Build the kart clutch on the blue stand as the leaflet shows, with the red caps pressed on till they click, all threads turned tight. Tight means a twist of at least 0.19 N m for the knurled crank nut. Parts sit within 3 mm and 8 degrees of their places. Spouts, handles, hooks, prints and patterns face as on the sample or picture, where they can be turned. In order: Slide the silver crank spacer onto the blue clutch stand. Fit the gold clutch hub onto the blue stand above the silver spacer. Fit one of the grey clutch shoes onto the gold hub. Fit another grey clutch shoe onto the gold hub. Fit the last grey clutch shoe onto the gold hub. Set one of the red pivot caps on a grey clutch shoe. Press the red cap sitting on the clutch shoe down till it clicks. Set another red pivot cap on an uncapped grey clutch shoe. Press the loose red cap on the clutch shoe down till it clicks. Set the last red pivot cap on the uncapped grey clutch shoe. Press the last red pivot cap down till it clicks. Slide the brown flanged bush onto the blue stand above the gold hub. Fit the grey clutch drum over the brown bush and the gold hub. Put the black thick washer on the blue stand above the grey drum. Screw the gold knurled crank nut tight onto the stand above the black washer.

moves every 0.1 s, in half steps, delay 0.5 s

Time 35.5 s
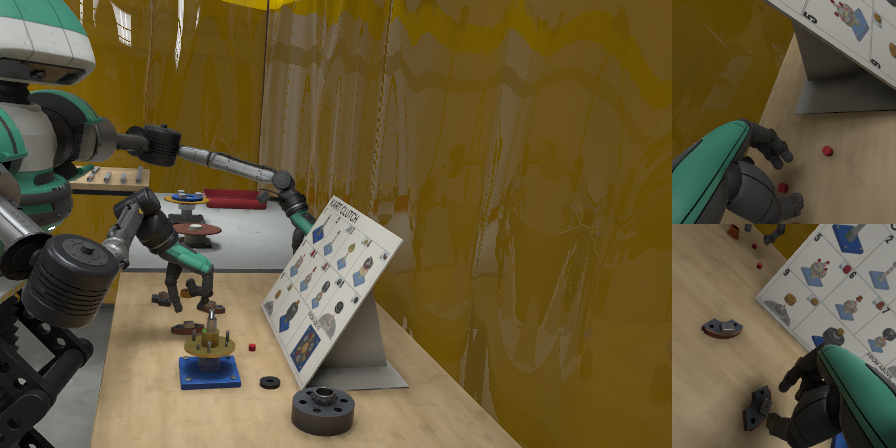C511 R435605541500600500589500545015t515526624i516568625m506544575r490540566l478539560e419565444 L492604626501600500417501556035t515479624i523428626m506428626r490460566l479460559e391541646

hold
Lt500501500i500499500m500501499
Lt500508502i499490502m499509494
Lt500520501i496478501m499524477
Lt500528499i494473499m500525463
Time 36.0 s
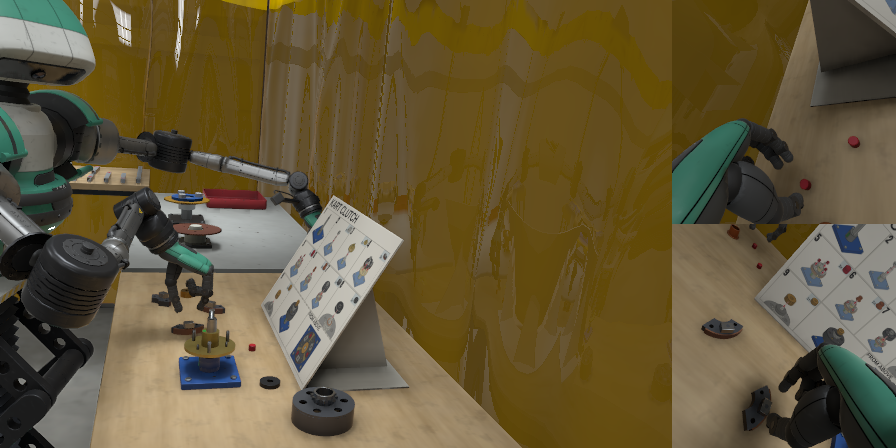C511 R435605541500600500589500546015t515526624i516568625m506544575r490540566l478539560e419565444 L497604630501600500418501558035t515479624i523428626m506428626r490460566l479460559e396543642

Lt500525497i494477496m500515463
Li495488497m501505477
Lm501502490
Lm501501494
Lm500500495
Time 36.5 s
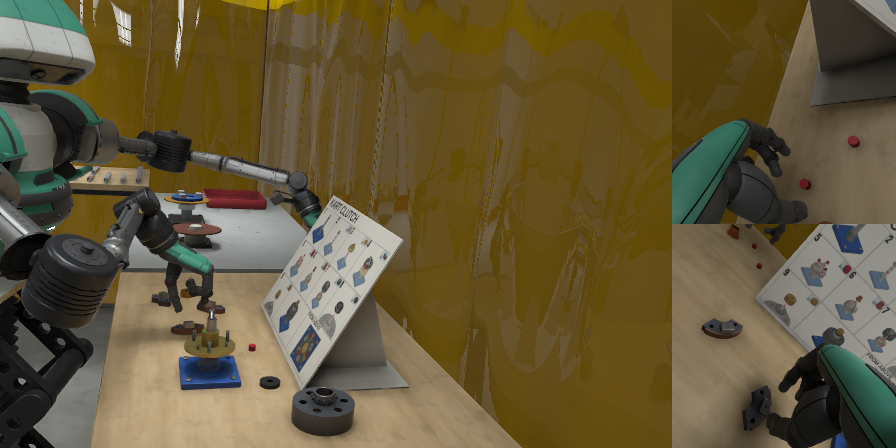C511 R435605541500600500589500545015t515526624i516568625m506544575r490540566l478539560e419565444 L497604630502600500418501558052t515497626i520407627m505452602r490460566l479460559e396543642

R500506500 Lt500495501i500505501
R501516498500502500500 Lt500490501i500511501
R502524496 Lt500487501i500512501
R503528499 Lt500487500i500513500
R502526501 Lt500488500i500513500
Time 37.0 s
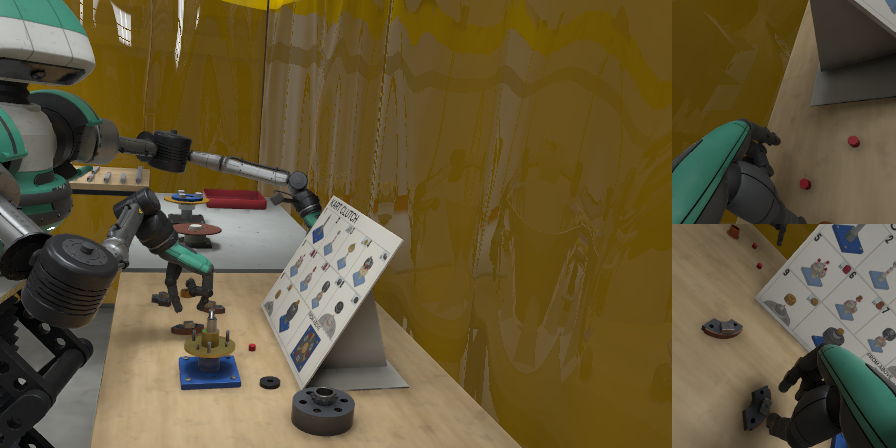C511 R435605541500600500589500545015t515526624i516568625m506544575r490540566l478539560e419565444 L497604630502600500418501558071t515512623i515395624m506457576r490460566l479460559e396543642

R498520499 Lt500488500i500513500
R498512499t500505500i499497500 Lt500487500i500513500
R500506500 Lt500489500i500512500
Rt500505500i500496500 Lt500491500i500512500
Rt500504500i500496500 Lt500491500i500505500
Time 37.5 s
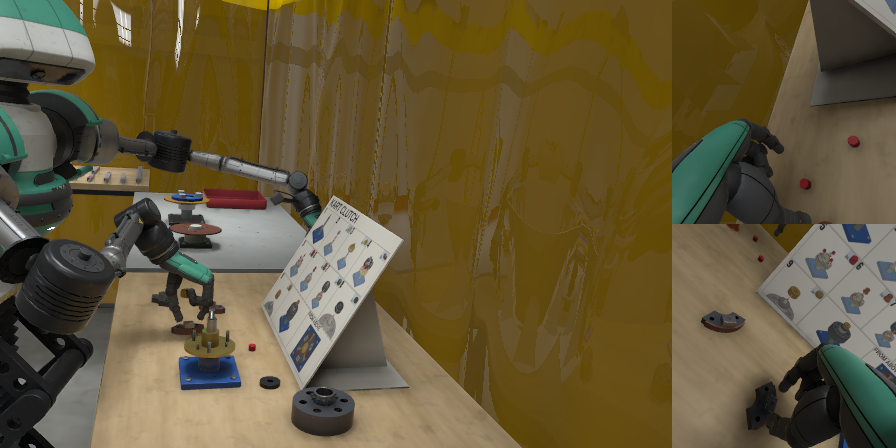C511 R435611540500600500589500545015t515526624i516568625m506544575r490540566l478539560e417567443 L497604630502600500418501558044t515494624i515414625m506456574r490460566l479460559e396543642

Rt500504500i500496500 Lt500491500i500505500
Rt500499500i500496500 L502500501t500499499i500504499
Rt500501500i500499500 Lt501495498i501511498m500500498r500500498l500500499
Rt501508498i501494498m500500499r500500499l500500499 Lt500501500i500499500m501500500r500499500l500501501
Rt502515495i502489496m500500497r500500497l501500497 Lt500494499i500503499m500500499r500500499l500501500
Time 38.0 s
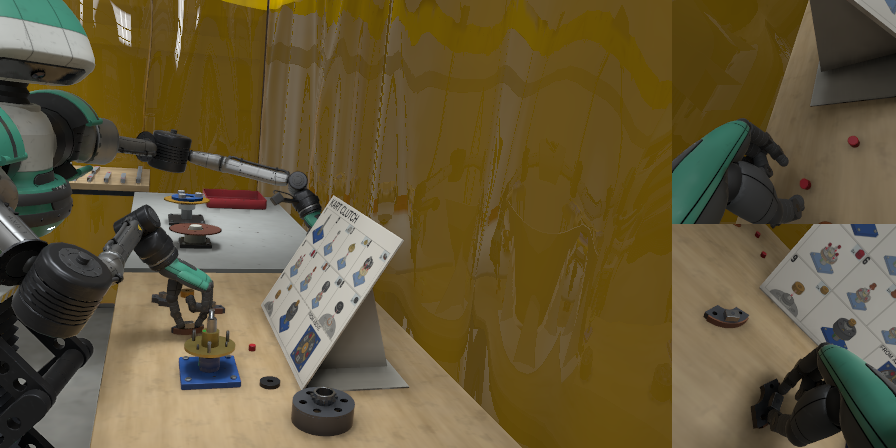C511 R435613540500600500589500545008t515530625i515564625m506544575r490540566l478539560e417568443 L497604630502600500418501558019t515478625i515431625m506457574r490460566l479460559e396543642

Rt502519494i503484495 Lt499501501i499496501m500500501r500500501l500500501
Rm500500497r500500497l501501497 Lt500499500i500501500
R500498500i502484495m500500497r500500497l501500498 Lt501494499i501506499m500500499r500500499l501499499
R501490498m500500497l500500498 Lt500499500i500501500m500500501r500499500l501500500
R502476496i502485494m500500497r500500497l500500498 Lt500494499i500504499m500500499r500500499l500500499
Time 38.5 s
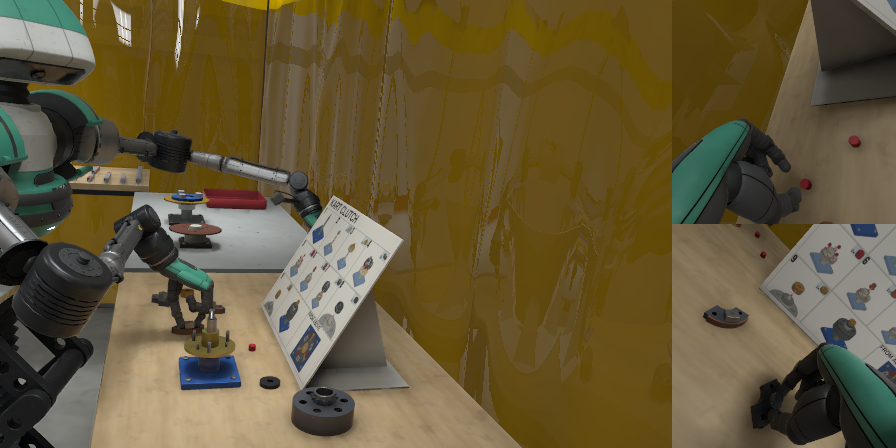C511 R435613540500600500589500545005t515532624i516561625m506544573r490540565l479539559e417568443 L497604630502600500418501558011t515473624i516436625m507457574r490460566l479461559e396543642

R506460487500496500500 Lt500503501i499495501m500500501r500500501l500500501
R512444473500492500500m500500497r500501497l500501498e503462469 Lt500503501
R522434455500488500500
R530432439500486500500m500500497r500501498l500501498
R536436426499484502500
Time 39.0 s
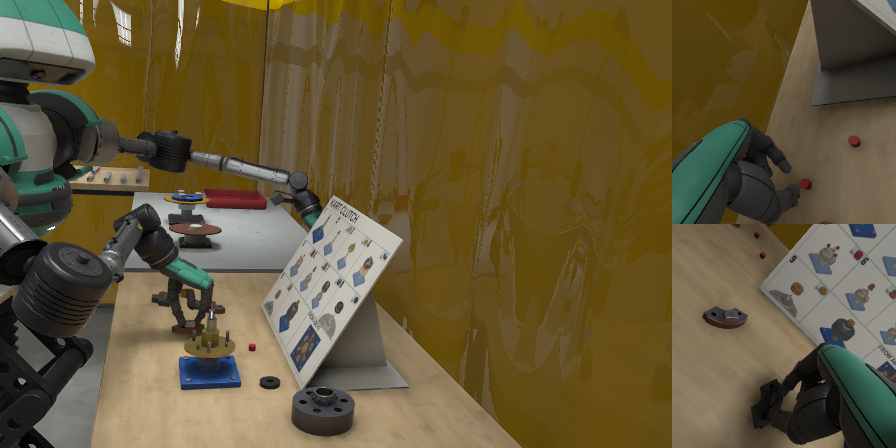C511 R435610540500600500589500545005t515533624i515561625m506544569r490540561l479540555e417567443 L497605630502600500418501558006t515469623i516439624m506457574r490459566l479461559e396543642

R540440421499484502500m500500497r500501498l500501498
R541444420500484500500
R541450418500484500500
R541454413500484500500m500501499r499502499
R544460412500484500500
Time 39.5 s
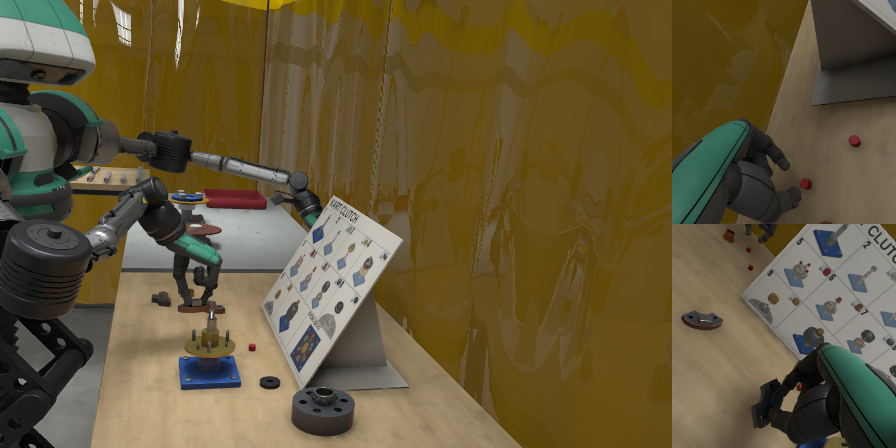C511 R442594527500600500584500554005t515533624i515561625m507544565r490541557l478541552e413555428 L497604630502600500418501558011t515472624i515435625m506456574r490460566l479461560e396543642

R543478414500484500500
R541504420500486500500
R530530439500488500500
R514548469e482498492
R503552493
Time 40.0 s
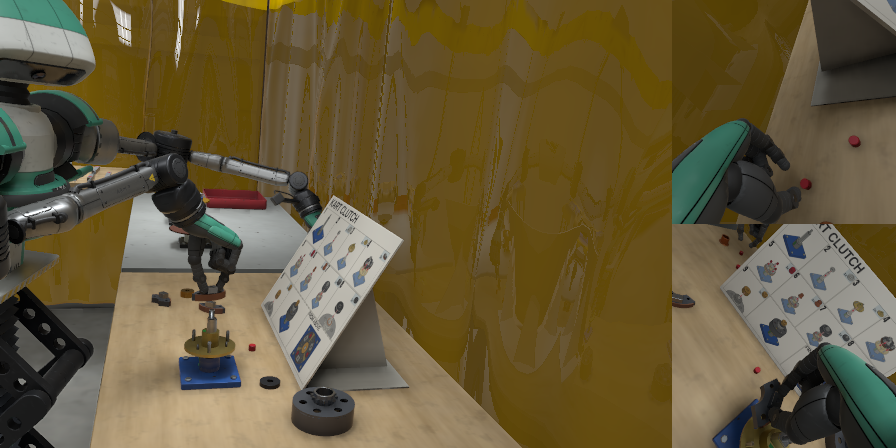C511 R454582504500600499575500567005t515533624i515561625m507545562r490543555l478542551e398544412 L497604630502600500418501558011t515472624i515435625m506456574r490460566l479461560e396543642

R500540500
R499526502
hold
hold
hold
